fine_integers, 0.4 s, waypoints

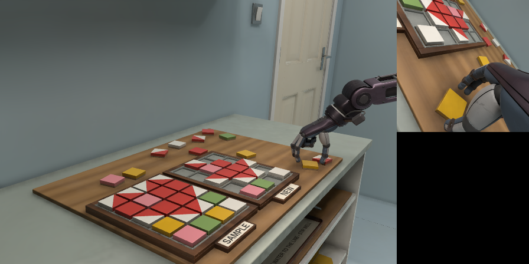R 473 -253 35, 0 0 -100, 87 49 0, 48, tips 12 9 105, 20 70 106, 5 70 106, -8 33 55, -18 33 50. Base. Camera 101 652 360, 62 -74 -27, -76 -65 4
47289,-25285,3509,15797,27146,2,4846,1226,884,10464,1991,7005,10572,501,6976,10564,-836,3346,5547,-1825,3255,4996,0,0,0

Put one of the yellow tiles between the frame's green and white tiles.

47282,-25193,2359,15810,27141,12,3323,1268,1520,10464,1990,6209,10572,498,6005,10565,-840,3354,5491,-1730,3226,4981,0,-5,1
